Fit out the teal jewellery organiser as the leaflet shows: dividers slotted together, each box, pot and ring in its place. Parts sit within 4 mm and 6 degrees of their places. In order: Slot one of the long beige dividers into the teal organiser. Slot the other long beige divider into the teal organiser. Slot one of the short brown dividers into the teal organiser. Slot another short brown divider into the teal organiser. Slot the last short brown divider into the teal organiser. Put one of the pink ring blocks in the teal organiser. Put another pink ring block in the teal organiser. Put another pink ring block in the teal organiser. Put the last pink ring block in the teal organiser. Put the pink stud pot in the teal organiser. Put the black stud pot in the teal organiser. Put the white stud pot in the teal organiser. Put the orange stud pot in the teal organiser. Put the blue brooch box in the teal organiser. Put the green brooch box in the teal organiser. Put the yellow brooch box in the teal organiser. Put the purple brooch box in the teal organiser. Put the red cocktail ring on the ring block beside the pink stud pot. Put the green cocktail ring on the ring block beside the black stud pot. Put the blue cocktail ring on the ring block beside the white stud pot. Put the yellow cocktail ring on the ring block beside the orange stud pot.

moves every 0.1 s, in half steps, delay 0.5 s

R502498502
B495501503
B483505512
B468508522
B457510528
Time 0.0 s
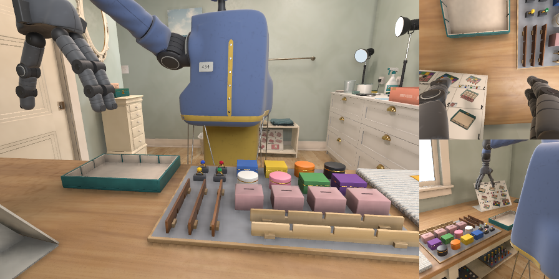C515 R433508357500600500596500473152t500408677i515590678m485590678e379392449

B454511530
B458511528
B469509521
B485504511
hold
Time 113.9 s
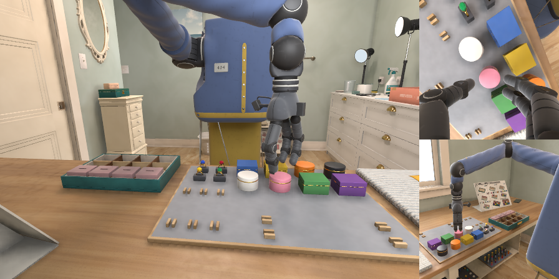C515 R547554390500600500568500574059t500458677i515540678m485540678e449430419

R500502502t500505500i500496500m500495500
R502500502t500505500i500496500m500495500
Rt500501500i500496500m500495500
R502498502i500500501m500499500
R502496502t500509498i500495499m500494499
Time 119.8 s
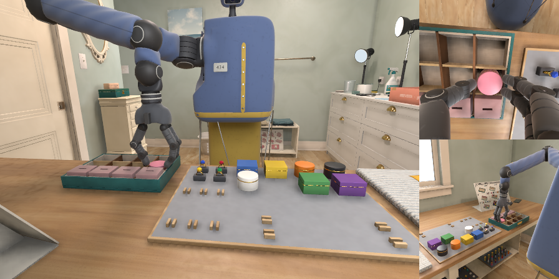C515 R459561420501600499599499486053t500462676i515537678m485537678e368435464

hold
R502494502
R502478502m500499500
R508462502t500499500m500501500
R538458500500502500500m500501500
R570464496500506500500e548476459
R596480492500506500500e568480438
R608494494502508500500e578490429
R610498494502508500500e582498429
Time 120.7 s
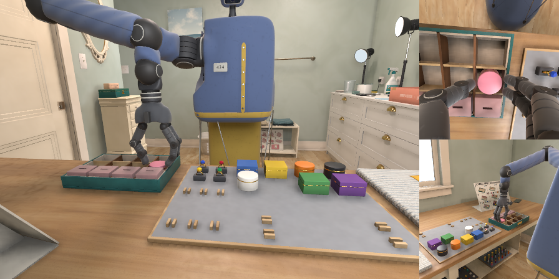C515 R459558420501600499599499486057t500460676i515540678m485540678e368433465

R608496494500508500500e584502433
R608498496500508500500e586502437
R610498495500508500500e587502441
R612498493500508498500e593508444
R612498493500508498500e591506450
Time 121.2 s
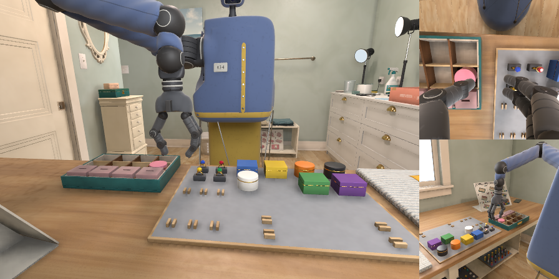C515 R481552418501600499598499480058t500459676i515540678m485540678e387427448

R610500493500508500500
R608498494500508500500
R610498493498508498500e594510464
R610500493498508498500e596508468
R610498493500508500500e601508472
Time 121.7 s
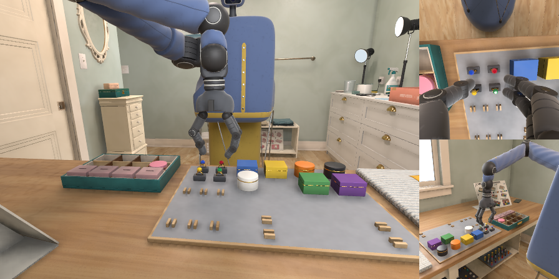C515 R511552415500600500596500473058t500459676i515540678m485540678e415427431

R610498493500508500500e603504478
R610498493500508498500e608478490
R610498495500506498500e610474495
R608498494498506500500
R606498494498508500500
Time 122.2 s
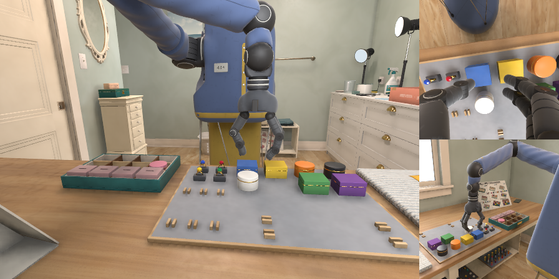C515 R541553412500600500594500465059t500459676i515540678m485540678e444428420

R600498494500508498500
R590500495500506498500e576516499
R568500496498506498500e558508503
R546496499
R526496500
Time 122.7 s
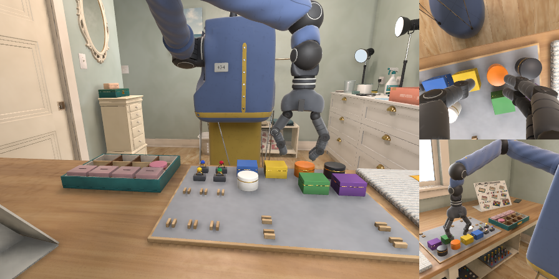C515 R568553410499600500591501459059t500459676i515540678m485540678e469425418

R516498499
R508498500500502500500
R504498502
hold
hold
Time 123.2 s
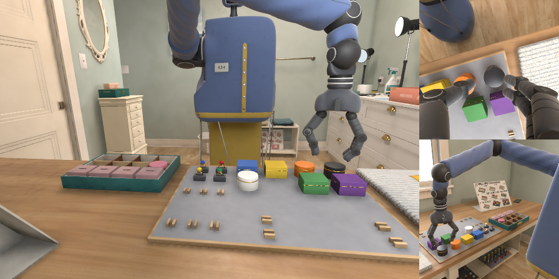C515 R590553408500600500589500454059t500459676i515540678m485540678e489428418

R500498502
hold
hold
hold
hold
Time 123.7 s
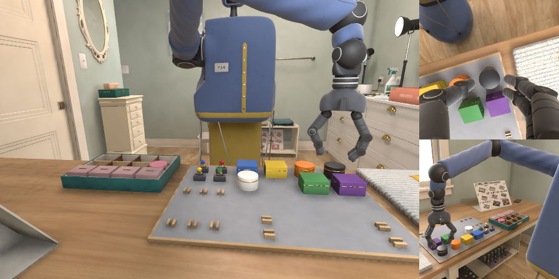C515 R592553408500600500588500453059t500459676i515540678m485540678e490429418

R498498502
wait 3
R500510502
R500520502
R500528500
R500532500
R500530502
R500520502498498498500t500504500i500496500m500496500e502510498
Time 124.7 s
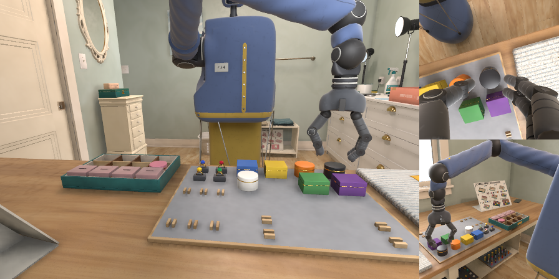C515 R591554408500600500588500453059t500459676i515540678m485540678e490429418

R500510502t500505500m500495500
R500502502i500496500m500495500
Rt500505500i500496500m500495500
Rt500501500i500496500m500495500
Ri500500501m500499500
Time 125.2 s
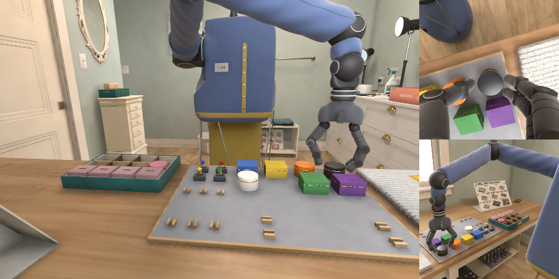C515 R591562408500600500589500454057t500460676i515539678m485540678e491434417

R500496502t500508498i500495499m500494499
R500480502t500517495i500489497m500489497
R500460502t500522493i500484495m500484495
R498436502i500484496m500484496
R490424503t500521494i500484496m500483496
R456440507500498502500e452458507
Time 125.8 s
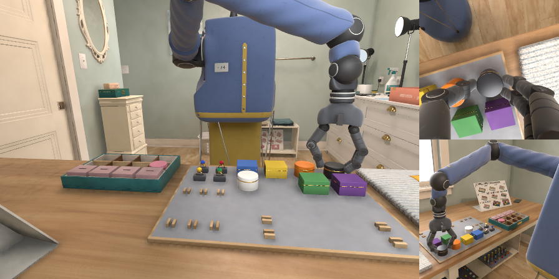C515 R591562408500600500589499454049t500464676i515536678m485535678e491434417

R420464509498494502500e428464504
R400484510498494502500e410478501
R396494510498494502500e406490502
R395500512498492502500e406490506
R397500512498492502500e406488510
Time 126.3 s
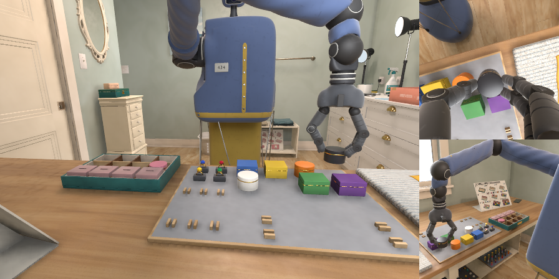C515 R587548408500600499589499454046t500466676i515534677m485534678e485425419

R399500512498494502500e407490514
R399500512498494502500e407494516
R397500512498494504500e407492520
R396500510498494504500e409494523
R398500510498492502500e405498528
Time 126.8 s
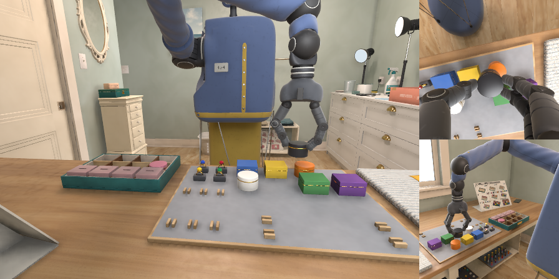C515 R559546411500600496592499461046t500466676i515534677m485534678e459419421

R399500512498492502500e404496532
R399500512498494502500e406498536
R398500510498494504500e406502538
R398498510498494504500e404502544
R397500512498494502500e403500552
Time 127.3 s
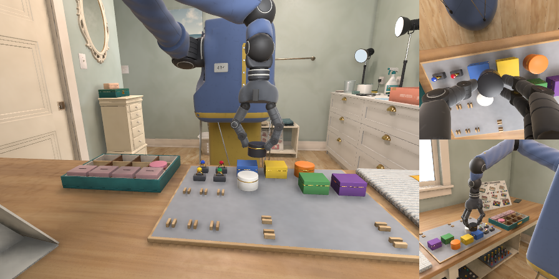C515 R529547414499600494594499467046t500466676i515534677m485534678e432417428

R397500512498494502500
R396498510496492502500
R398498510496492502500
R399500512498494502500e410512569
R399500512498494502500e408510578
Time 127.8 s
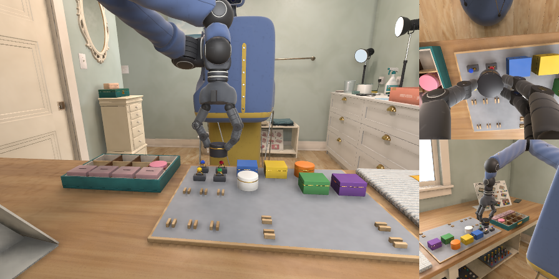C515 R500547417498600491596499473046t500466676i515534677m485534678e405416440

R399498512496494502500e413516581
R399498512496494502500e415522585
R401500512498494502500e417524589
R410502509498494502500
R424506508498496502500
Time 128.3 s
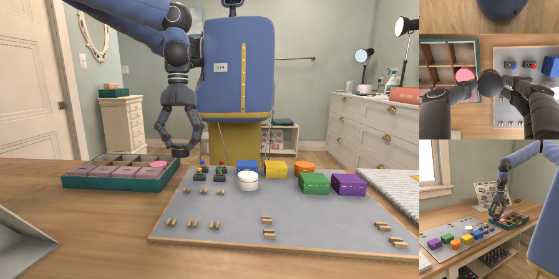C515 R474548420498599489598499479046t500466676i515534677m485534678e383419455

R450512507498496502500
R474516504
R490514501
R498508500
R500504502
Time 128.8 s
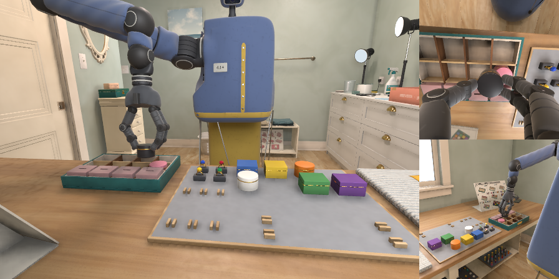C515 R445549423499599486599499485046t500466676i515534677m485534678e358426483

hold
R502500502
hold
hold
hold
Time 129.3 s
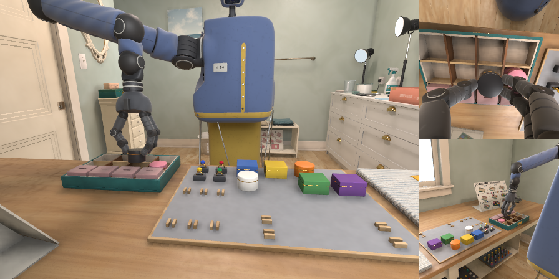C515 R441553423498599486599500486046t500466676i515534677m485534678e355429485

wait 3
R504496502
hold
R504496502
hold
hold
R500504500
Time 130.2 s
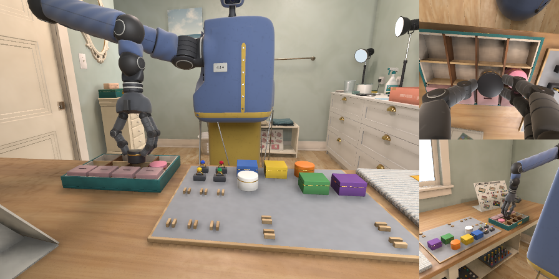C515 R441553424498599486599500486046t500466676i515534677m485534678e355429485

R498510498498500498500
R500512500
R502512502e496508502
R504506504502500500500
R504500506504500500500
R502500502510500499500
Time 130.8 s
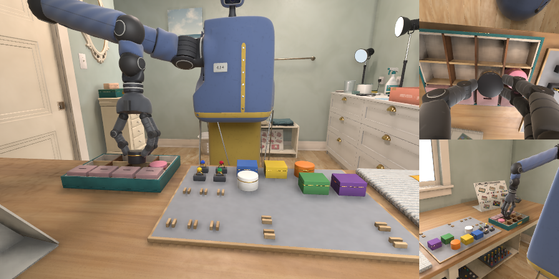C515 R441554423498599485599500486046t500466676i515534677m485534678e355429484

R500502496518500497500
R502506492518500497500
R502508492514500499500
R502508496508500500500
R502506500t500515496i500488497m500487497
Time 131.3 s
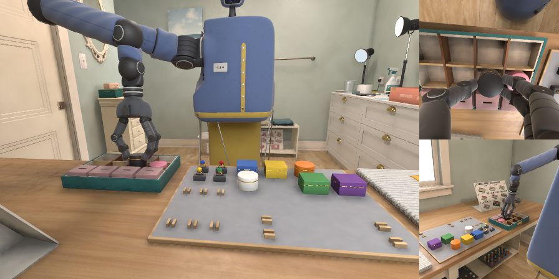C515 R441557424500599489599499486046t500466676i515534677m485534678e356431483

R502502500t500505499i500496499m500496499
Rt500499500i500501500m500501500
Rt500498500i500502500m500502500
R502498502t500497500i500503500m500503500
Ri500503500m500503500
